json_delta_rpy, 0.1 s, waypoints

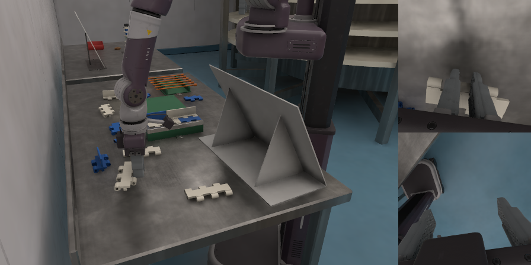R 185 -524 377, 0 0 -100, 0 -100 0, 94. L 355 465 53, 0 0 -100, -32 95 0, 18. Base. Camera 41 1126 520, 19 -88 -44, -98 -22 0

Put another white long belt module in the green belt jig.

{"right": {"position": {"x": -0.2, "y": -0.7, "z": -0.2}, "rotation": {"roll": 0.0, "pitch": -0.1, "yaw": 0.0}}, "left": {"position": {"x": 6.5, "y": -31.5, "z": 51.8}, "rotation": {"roll": -0.4, "pitch": 0.1, "yaw": 8.0}, "grip": 0.00}}
